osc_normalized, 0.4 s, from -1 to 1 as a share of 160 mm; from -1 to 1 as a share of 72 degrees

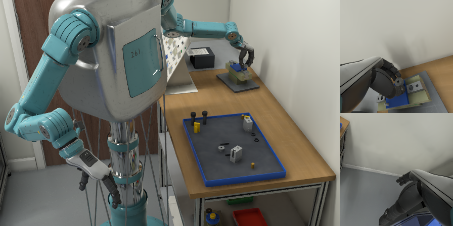R 286 -482 1093, 0 0 -100, 100 0 0, 96, tips 15 -12 123, 21 106 124, 4 106 125. L 212 739 959, 0 -1 -100, -33 -94 1, 24, tips 16 -27 124, 24 -67 125, 6 -67 125. Base. Camera 910 -1150 1888, -44 73 -52, 86 51 -1

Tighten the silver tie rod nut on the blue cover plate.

[0.000, 0.000, 0.000, 0.000, 0.000, 0.000, -1.00, 0.000, 0.000, 0.000, 0.000, 0.000, 0.000, 0.000, 0.000, 0.000, 0.003, 0.008, 0.000, -0.001, -0.002, 0.675, 0.44, -0.008, 0.009, 0.006, 0.000, 0.000, 0.000, 0.000, -0.005, 0.006, 0.000, 0.000, 0.000]
